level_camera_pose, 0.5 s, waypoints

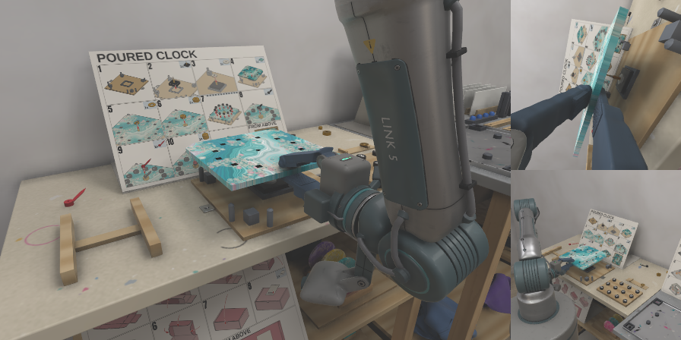R 49 206 477, -50 1 86, 1 100 -1, 9. Base. Camera 280, -1 39 92, 100 2 0
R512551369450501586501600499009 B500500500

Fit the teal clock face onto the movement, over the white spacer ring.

R517552372450500587500600500000 B500499500
